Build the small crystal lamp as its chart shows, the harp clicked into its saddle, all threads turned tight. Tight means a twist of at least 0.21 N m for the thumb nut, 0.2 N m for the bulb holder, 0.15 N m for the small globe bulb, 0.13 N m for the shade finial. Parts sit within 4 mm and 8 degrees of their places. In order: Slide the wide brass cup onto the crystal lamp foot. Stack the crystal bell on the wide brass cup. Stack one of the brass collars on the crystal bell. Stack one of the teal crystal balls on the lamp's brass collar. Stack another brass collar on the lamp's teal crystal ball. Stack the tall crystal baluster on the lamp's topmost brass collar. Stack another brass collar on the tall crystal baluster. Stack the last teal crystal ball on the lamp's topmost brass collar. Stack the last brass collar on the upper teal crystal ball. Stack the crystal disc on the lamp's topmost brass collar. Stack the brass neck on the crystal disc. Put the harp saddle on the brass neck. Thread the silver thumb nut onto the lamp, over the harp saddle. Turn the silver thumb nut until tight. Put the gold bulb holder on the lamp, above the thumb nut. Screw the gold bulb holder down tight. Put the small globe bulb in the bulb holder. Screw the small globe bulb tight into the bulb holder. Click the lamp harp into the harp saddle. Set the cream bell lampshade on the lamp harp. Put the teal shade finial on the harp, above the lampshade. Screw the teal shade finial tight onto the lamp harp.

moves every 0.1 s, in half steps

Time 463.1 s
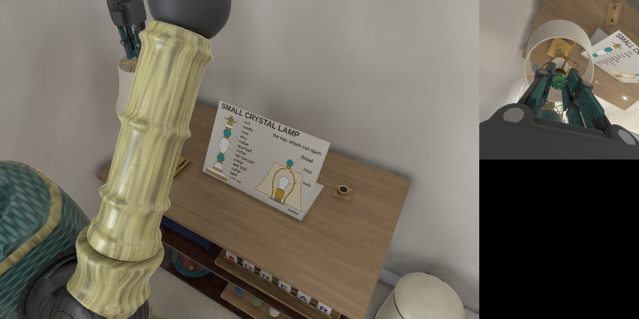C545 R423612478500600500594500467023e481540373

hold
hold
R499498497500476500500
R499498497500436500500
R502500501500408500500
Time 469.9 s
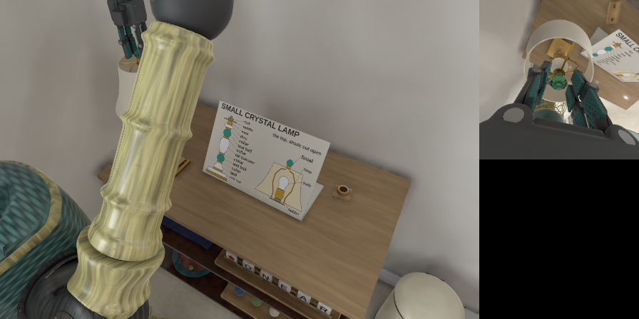C545 R423612478499600500594501467037e482540374

R497502501500450500500
R500504500500414500500
R502504501500400500500
R500500500500398500500
R498498499501396498500e535542525
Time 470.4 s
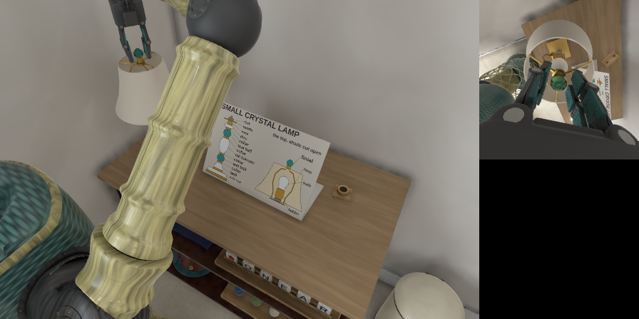C545 R423612478500600500588500547037e492550380

R498500499501396498500
R500500500500398500500
R502500501500398500500
R500500500500398500500
R498500499500398500500
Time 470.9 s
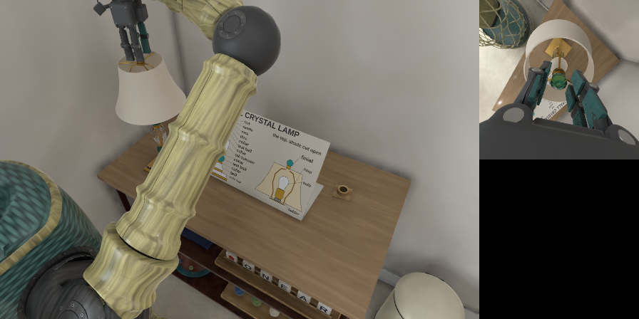C545 R423612478499600500510500600037e501563386

R498500499500398500500
R500500500500398500500
R500500500501398498500
R500500500501398498500
R498502499500398500500
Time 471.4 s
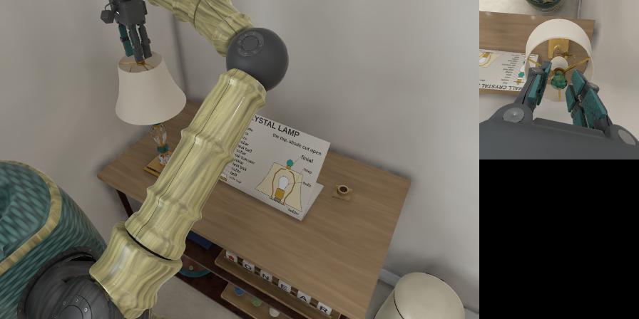C545 R423612478500600500423499564037e506575393

R500502500500398500500
R500500500501398498500
R499500502501398498500
R498500499500396500500
R498500499500408500500
